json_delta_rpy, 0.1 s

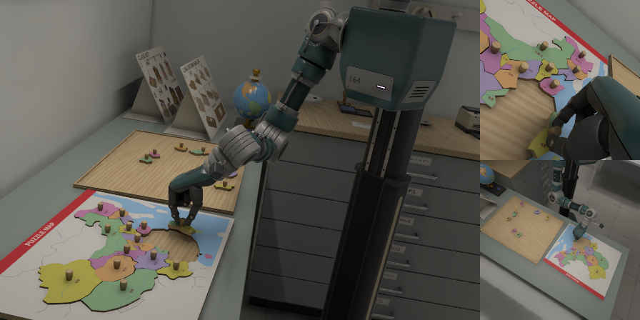R 505 -117 56, -1 0 -100, 60 -80 -1, 2, tips 15 34 124, 16 58 126, 7 44 65, -10 42 58, -22 41 52. Base. Camera 1080 677 564, -63 -70 -33, -76 63 14

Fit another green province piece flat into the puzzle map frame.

{"arm": {"position": {"x": -0.2, "y": -0.5, "z": -1.3}, "grip": 0.00}}
